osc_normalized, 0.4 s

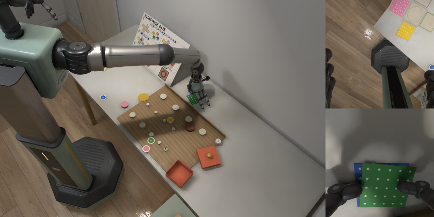R 395 -715 5, -7 -7 -100, -68 -73 10, 44, tips 0 -32 129, 23 102 130, 0 29 130, -23 102 130. L 449 183 396, 0 0 -100, 0 -100 0, 126, tips 0 76 145, 23 -74 147, 0 -74 147, -23 -74 147. Base. Camera -593 -731 1252, 56 12 -82, 23 -97 1

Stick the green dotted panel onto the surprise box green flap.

[-0.097, -0.103, -0.004, 0.000, 0.000, 0.000, 0.29, 0.000, 0.000, 0.000, 0.000, 0.000, 0.000, 0.000, 0.000, 0.000, 0.000, 0.000, 0.000, 0.000, 0.003, -0.001, 0.000, 0.000, 0.000, -1.00, 0.000, 0.000, 0.000, 0.000, 0.000, 0.000, 0.000, 0.000, 0.000, 0.000, 0.000, 0.000, 0.000, 0.000, 0.000]
